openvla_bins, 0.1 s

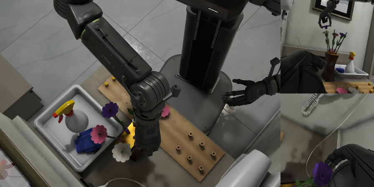R 16 115 815, -22 17 96, 23 97 -12, 48, tips 15 11 105, 18 72 105, 3 70 106, -8 34 55, -18 33 50. L 317 -18 1055, -79 -10 60, 55 -56 62, 81, tips 13 11 103, 17 -89 104, 3 -90 106, -11 -90 102, -24 -88 86. Base. Camera 1912, -6 -38 -92

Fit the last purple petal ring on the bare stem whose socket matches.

128 128 129 127 126 127 104 128 128 128 128 128 128 128 128 128 128 128 128 128 128 128 128 128 128 128 128 128 255 128 128 128 128 128 128 128 128 128 128 128 128 128 128 128 128 128 128
